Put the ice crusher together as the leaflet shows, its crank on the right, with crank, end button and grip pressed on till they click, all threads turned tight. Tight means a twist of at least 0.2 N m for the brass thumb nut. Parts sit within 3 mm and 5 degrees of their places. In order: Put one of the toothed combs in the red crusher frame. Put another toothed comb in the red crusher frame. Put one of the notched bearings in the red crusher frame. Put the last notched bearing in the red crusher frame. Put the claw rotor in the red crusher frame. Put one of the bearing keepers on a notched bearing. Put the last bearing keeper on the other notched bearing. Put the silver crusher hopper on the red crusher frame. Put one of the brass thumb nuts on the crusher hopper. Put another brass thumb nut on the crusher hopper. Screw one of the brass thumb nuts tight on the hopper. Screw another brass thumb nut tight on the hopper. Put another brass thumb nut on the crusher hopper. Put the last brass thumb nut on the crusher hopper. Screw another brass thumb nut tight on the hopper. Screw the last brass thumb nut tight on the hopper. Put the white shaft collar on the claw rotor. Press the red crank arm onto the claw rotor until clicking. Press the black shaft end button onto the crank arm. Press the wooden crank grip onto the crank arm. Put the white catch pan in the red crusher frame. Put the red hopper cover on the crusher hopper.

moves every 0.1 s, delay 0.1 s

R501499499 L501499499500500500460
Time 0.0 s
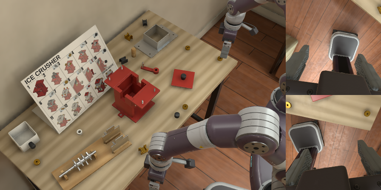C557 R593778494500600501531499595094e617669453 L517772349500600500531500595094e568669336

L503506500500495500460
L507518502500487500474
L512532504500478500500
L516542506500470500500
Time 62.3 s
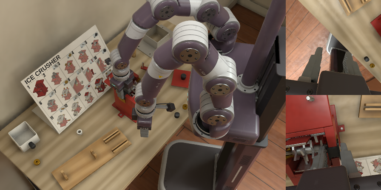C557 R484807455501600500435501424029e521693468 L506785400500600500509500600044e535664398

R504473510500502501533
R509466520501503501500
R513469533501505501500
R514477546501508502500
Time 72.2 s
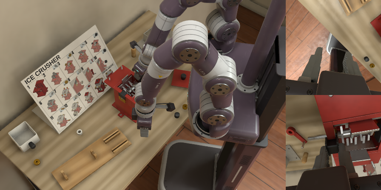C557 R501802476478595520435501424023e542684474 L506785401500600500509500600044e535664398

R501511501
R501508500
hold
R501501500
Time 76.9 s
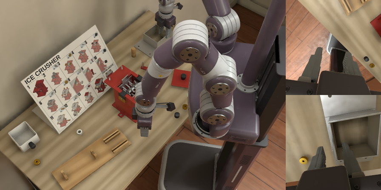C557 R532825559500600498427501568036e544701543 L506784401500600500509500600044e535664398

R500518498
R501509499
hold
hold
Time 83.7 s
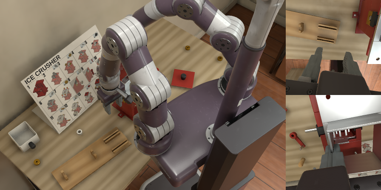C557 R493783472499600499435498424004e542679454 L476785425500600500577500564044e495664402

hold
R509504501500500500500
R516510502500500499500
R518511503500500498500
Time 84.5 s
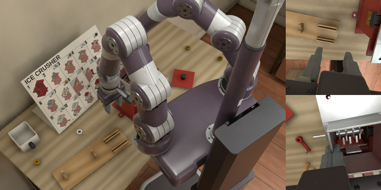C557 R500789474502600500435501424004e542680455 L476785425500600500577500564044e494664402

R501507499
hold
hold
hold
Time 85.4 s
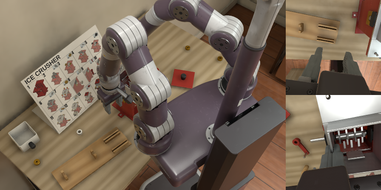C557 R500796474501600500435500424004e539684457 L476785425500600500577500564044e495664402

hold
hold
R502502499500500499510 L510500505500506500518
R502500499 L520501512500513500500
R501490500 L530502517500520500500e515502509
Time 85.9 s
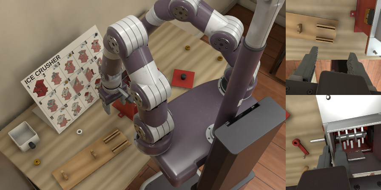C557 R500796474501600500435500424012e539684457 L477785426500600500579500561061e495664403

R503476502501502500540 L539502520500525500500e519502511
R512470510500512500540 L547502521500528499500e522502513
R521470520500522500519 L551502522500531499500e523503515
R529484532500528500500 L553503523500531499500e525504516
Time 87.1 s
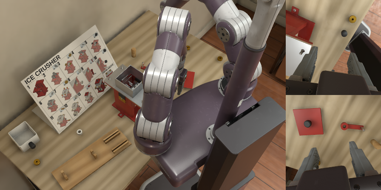C557 R534795514500600498401500513062e558683477 L537798456499600499588501452062e527677427

R536522541502526499500 L529545508501512498500
R535523540502525499500 L523546502501509499500
R535525540501524499500 L518545497501507499500
R534529538501524499500 L513538495501506499500
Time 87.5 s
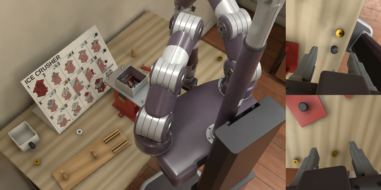C557 R549805532500600498413501549062e565692491 L549818459499600499579500439062e539693438

R533532536501523499500 L508529494501505499500
R529534533502521499500 L504516495
R525536528502518499500 L501505497
R519533520501514500500
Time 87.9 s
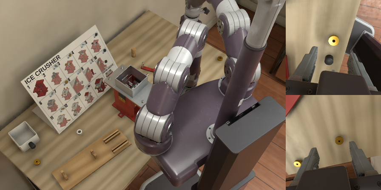C557 R562820547500600498434501575062e573708503 L553829458500600499576500435062e544704442

R513527513501510500500
R506516506502506500500
R502505501
R500500499
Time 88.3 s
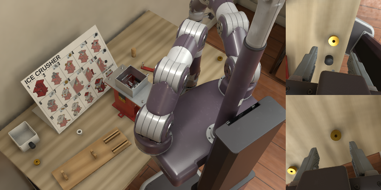C557 R567829552500600498444501583062e577720508 L553828458500600500576500435062e544704442

hold
hold
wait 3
R499498498
hold
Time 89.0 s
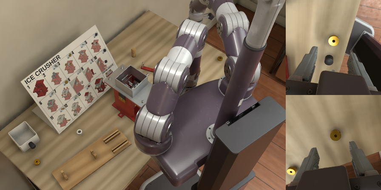C557 R567829553500600499444500583062e577720508 L553828458500600500576500435062e544704442

hold
R500499498
hold
R499500499500500500484 L500500499500500500484
R496506499 L501507501
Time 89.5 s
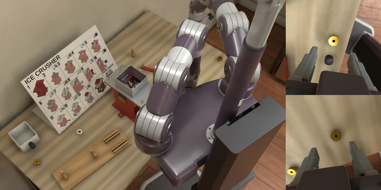C557 R567829552500600499444500583062e577720508 L553828458500600500576500435062e544704442

R493513498 L503514504
R491519498 L504519506
R491521499 L504521505500500500500
R494519499 L502519502
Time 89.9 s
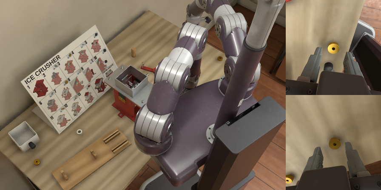C557 R564835552500600499444501583046e575725508 L554834460500600499576500435046e545710444

R498514498 L501514500500500500500
R500506498 L500507499
R500501499
R500499499500500499500
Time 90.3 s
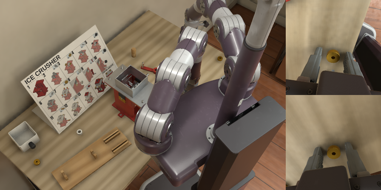C557 R563842552500600499444501583046e574731509 L555841461500600499576499435046e546716446

R500498499500500499460 L500500498500500500460
R499498499500500500460 L500500498500500500460
R499499499500500500460 L500499499500500500460
R500499499500500500490
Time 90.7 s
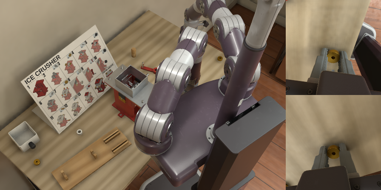C557 R563841552500600499444501583025e573731509 L555841460500600499576499435025e547716445

R500499499500500500490
R500499499501500500490
hold
hold
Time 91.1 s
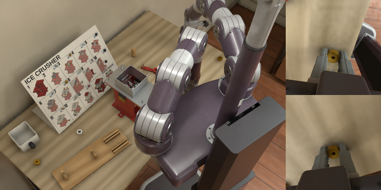C557 R563842552500600499444501583025e573731509 L555841461500600498576499435025e546716446

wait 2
L497488501501495500500
L493476504501487500500
L487465509500476500500
R500497498500499500500 L482457513500467500500
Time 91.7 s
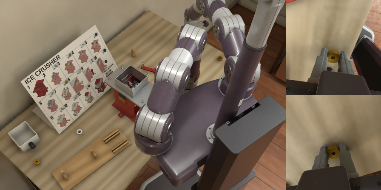C557 R563842552500600499444501583025e573731509 L553836462500600500581500442025e545711445

R499489495500496500500 L477451515499460501500
R497478491500493500500 L473450517499455501500
R493471480500488500500 L469451517500452501500
R488467470500483500500 L466452517500451501500
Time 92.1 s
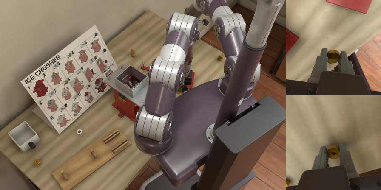C557 R562837551500600500439501579025e573726508 L544816469501600499600499496025e534695441

R484466461499480500500 L462455516500449501500
R482468456499479500500 L459458516500447501500
R480471453499479500500 L457462515500447501500
R479473451499478500500 L455466512500447501500
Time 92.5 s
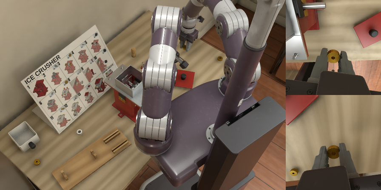C557 R556824535500600501419500559025e568707500 L528796476501600500575499566025e521683436

R478474450499478500500 L452471509500446501500
R478475450499478500500 L450476506500446501500
R478476450498477500500 L449481503500446501500
R478477450498476500500 L449485500500447501500
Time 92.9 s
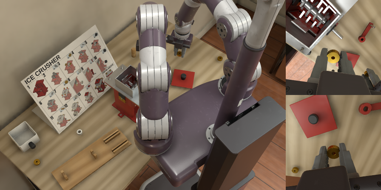C557 R547813515501600501405500530025e562693487 L508784481501600500504500600025e510678432

R477478450499475500500 L449490498500447502500
R477479449499473501500 L450496494500447502500
R477479449499472501500 L452502490500446501500
R477479449499471500500 L456508487500446501500
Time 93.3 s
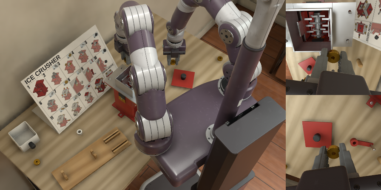C557 R537803494501600501400501493025e556683472 L486780481501600500431500572025e499677430

R477480449498469500500 L463516484500448501500
R478481449498468500500 L473523483500452501500
R479484450498467500500 L486526484500461501500
R480488454498466501500 L497525486500471501500
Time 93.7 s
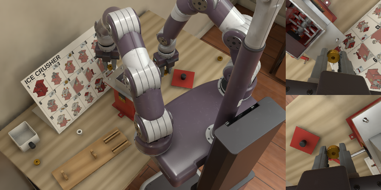C557 R528796475501600501411501455025e554675455 L471785475501600500401501512025e490681429

R484497463498469501500 L502515491500484501500
R489505474499474501500
R495505486499485500500 L501500500
hold
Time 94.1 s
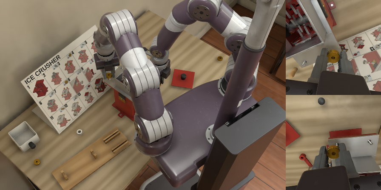C557 R520793456500600501444501417025e551675446 L469793471500600500403500476025e488683431

R500500499
R500500500500500501500
R501499499
hold
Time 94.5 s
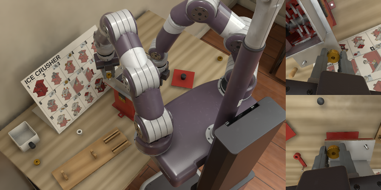C557 R519794455500600500448500415025e550675446 L469794471500600500403500476025e488683431

hold
hold
R501500500 L501499500
R501500501 L502499501
hold
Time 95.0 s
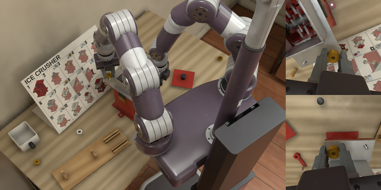C557 R519794455500600500448500415025e550675446 L469794471500600500403500476025e488683431

hold
hold
R496504503500499500500e488502505 L500505504e497503509
R491509506500498500500e482507507 L499510509
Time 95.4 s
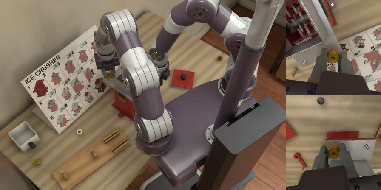C557 R519794456500600500448500415025e550675446 L469794471500600500403500477025e488683431

R493510505e487507505 L499510507
R498507502e495506502 L500507502
R501505499e496504501 L502505499
R502506498e495505501 L502506498
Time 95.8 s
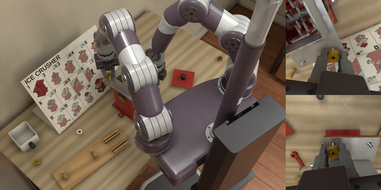C557 R516798458500600500450500414025e545678449 L468798474500600500403500477025e487686435

R502504499e496504501 L501504499
Re498502500 L501501499500501500500
hold
hold
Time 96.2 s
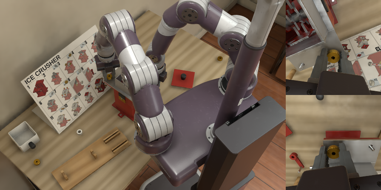C557 R517800458500600500450500414025e544679449 L468800474500600500403500477025e487688436

hold
hold
R501503499 L501503499
R501506499500504500500 L501506499500504500500
R500505500500524500500 L501504499500524500500
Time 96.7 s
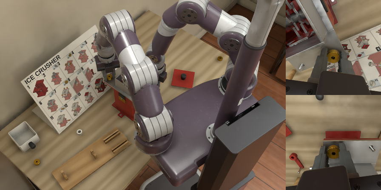C557 R517801457500600500449500414025e543679449 L468801474500600500402500478025e487688436

R501501500501547500500 L502502499500547500500
R500500500501557500500 L502502499499558500500
R501500500501559500500 L502502499499560500500
R501500499501560500500 L502502499500560500500
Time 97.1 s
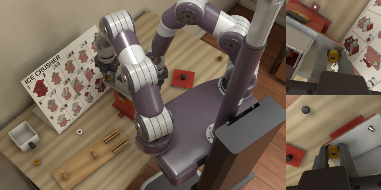C557 R517802457500600500406500466025e542680449 L468801474500600500411500545025e486688436

R501500499500560500500 L502502499500560500500
R501500499500559500500 L502502499500560500500
R501500499500559499500 L502502499500560499500
R501500499500560500500 L502502498499560499500
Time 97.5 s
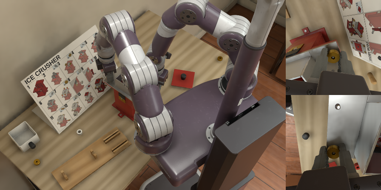C557 R517802457500600500415500552025e543680449 L468801474500600501479499598025e486688436

R501500499500560500500 L502502498499560500500
R501500498500559499500 L502502498500560500500
R501500498500559499500 L502502498500560500500
R501500498500559500500 L502501498499560500500
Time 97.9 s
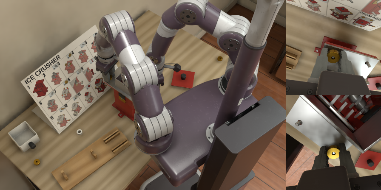C557 R517802457500600500477500597025e542680449 L468801474500600501555499584024e486688436

R501499498500560500500 L502501498499560500500
R501499498500560500500 L502501498499560500500
R501499498500559500500 L502501498500560500500
R501499498500559500500 L502501498500560500500
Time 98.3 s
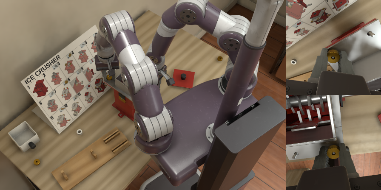C557 R517802458500600500562500578025e543680449 L468801474500600500600500509024e486689436

R500499498500560500500 L502501498499560500500
R500499498500560499500 L502501498499560500500
R500499498500559499500 L501501498500560500500
R500499498500559500500 L501501498500560499500
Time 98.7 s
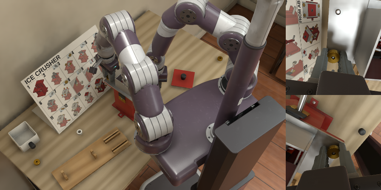C557 R517802458500600500599500489025e542680449 L468801474500600500561500421024e487689436

R500499498500560500500 L501501498499561500500
R500499499500560500500 L501501499500561500500
R500499499501559500500 L501501499500560500500
R500499499501559499500 L501501499499560500500
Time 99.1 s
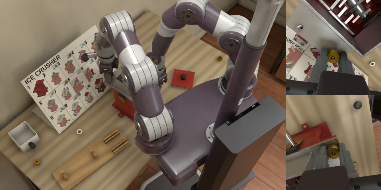C557 R517802458500600500553500415025e542680449 L468801474500600500476500403024e486689436

R500499499500555500500 L501501499499556500500
R500499499500535501500 L501501499500535500500
L501501499500513500500
R500499499500502500500
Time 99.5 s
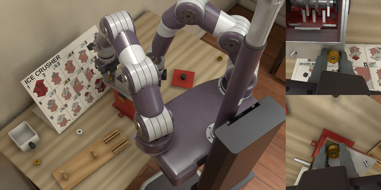C557 R517802457500600500492500400025e542680449 L468801474500600500422500437024e486689436

hold
hold
R500499499500500500510 L501501499500500500510
R500499499500500500508 L501501499500500500509
hold
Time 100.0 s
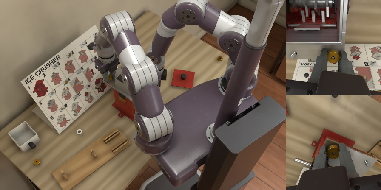C557 R517802457500600500491500400033e542681449 L468801474500600500422500438035e486689436

hold
R501499500500495500500 L501499499500496500500
R501499500500475500500 L501499499500475500500
R501499499500453500500 L501499500500453500500
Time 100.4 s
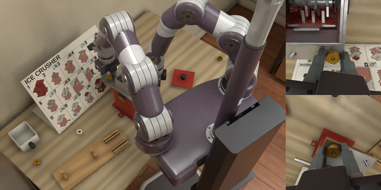C557 R517802457500600500492500400033e542680449 L468802474500600500422500437033e486689436

R501500499500443500500 L501499500500443500500
R501500499499440501500 L501499499500441500500
R501499499499440501500 L501499499500440501500
R502499499500441500500 L501499499500440501500
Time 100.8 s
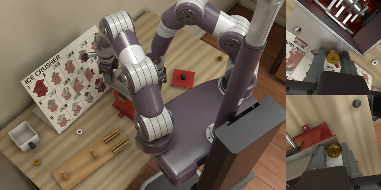C557 R517802457500600500567500426033e542681449 L468802474500600500492500400033e486689436

R502499500500441500500 L502499499500441500500
R501499500499441500500 L501499499500441500500
R500499499499441500500 L501499500500441500500
R501499499500441500500 L501499500500441500500
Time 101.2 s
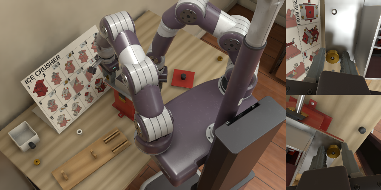C557 R517802457500600500600500506033e543680449 L468802474500600500573500432033e487689436

R501499499500440501500 L501499499500441500500
R501499499500441500500 L501498499500441500500
R501499500500441500500e500500500 L501498499500440500500e498498503
R501499500499441500500 L501499500500440500500
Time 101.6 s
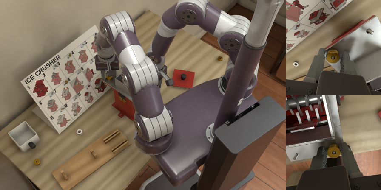C557 R517802457500600500557500582033e543680449 L468801474500600500599500514033e487689436

R501499500499441500500 L501500500500441500500
R502500499500440500500 L501499500500441500500
R502499499500440501500 L501498499501441500500
R501499499500441501500 L501499499501441501500
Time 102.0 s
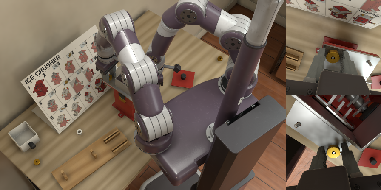C557 R517802458500600500483501598033e543680449 L468801474500600500560500580033e486689436

R501499499500441500500 L501499499500441501500
R501499499500441500500 L501499500500441500500
R501499500500441500500 L500499500500440500500
R501499500500445500467 L500499499500444500467
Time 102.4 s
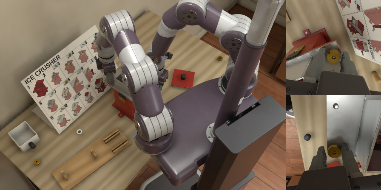C557 R517802457500600500407500538033e543680449 L469801474500600500464500593033e486689436

R501499499500466501500 L501499499500466500500
R502499499500488500500
R502499499500498500500 L501498499500498501500
R502499499500504500500 L501498499500504501500
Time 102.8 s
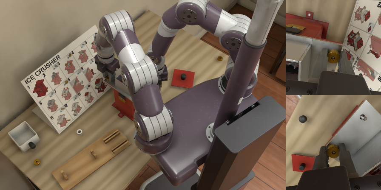C557 R517802457500600500401500485024e543680449 L468801474500600500422500562024e486689436

R502499499500525500500 L501499499500525500500
R502499499500548500500 L501499499500548500500
R502499499500558500500 L501499499500558500500
R502499499500560500500 L501499499500559499500
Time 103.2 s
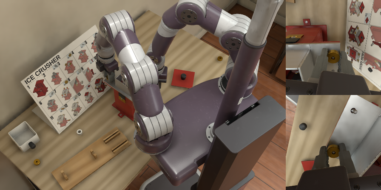C557 R517802457500600500402500521024e543680449 L468801474500600500449500586024e486689436

R502499499500560499500 L501499499500559499500
R502499499500561499500 L502499499500559500500
R502499499500560499500 L502499499500559500500
R502499499500560499500 L502499499500560500500
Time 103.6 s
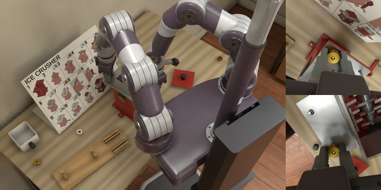C557 R517802457500600500456500590024e543680449 L468801474500600500535500594024e486689436

R502499499500559499500 L502499499500560500500
R502499499500559500500 L501499499500559500500
R502499499501559500500 L501499499500559500500
R502499499501560499500 L501499499500559500500
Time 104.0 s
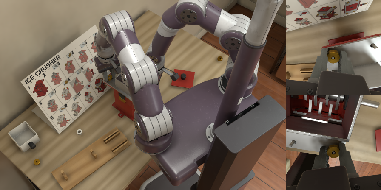C557 R517802457500600500543500590024e543680449 L468801474500600500595500530024e486689436

R502499499500560499500 L501499499500559500500
R502499499500559500500 L501499499499560500500
R502500499500559500500 L501499499499559500500
R502500499500560499500 L501499499500559500500
